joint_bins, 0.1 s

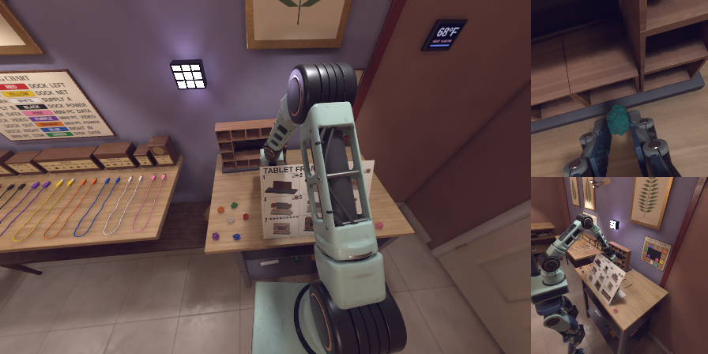R joints -11 45 3 101 -45 6 47, 652 139 57, 48 7 -87, 16 -99 0, 23. Torso joints 421. Base. Camera -1 137 705, 67 2 -74, 3 -100 0

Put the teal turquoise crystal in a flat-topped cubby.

130 130 131 125 128 130 127 17 128 128 128 128
